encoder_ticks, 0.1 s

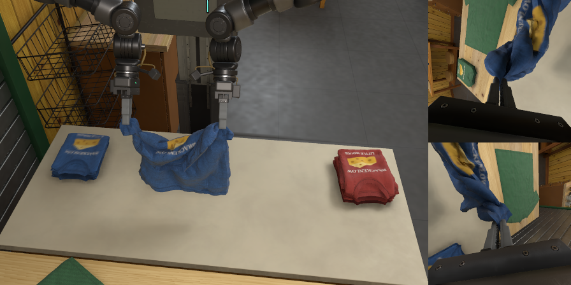R joints 111 12 -112 115 -70 -24 98, 573 -88 415, 59 4 -80, 80 6 59, 6. L joints 117 21 -121 125 -69 -26 107, 552 184 415, 59 4 -80, -80 -8 -59, 5. Torso joints 936. Base. Camera 1445 298 1205, -71 -11 -69, -15 99 0
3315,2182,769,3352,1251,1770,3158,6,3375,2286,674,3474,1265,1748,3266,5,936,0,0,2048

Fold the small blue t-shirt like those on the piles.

3345,2160,753,3352,1255,1768,3195,7,3390,2316,677,3474,1273,1732,3206,0,936,0,0,2048
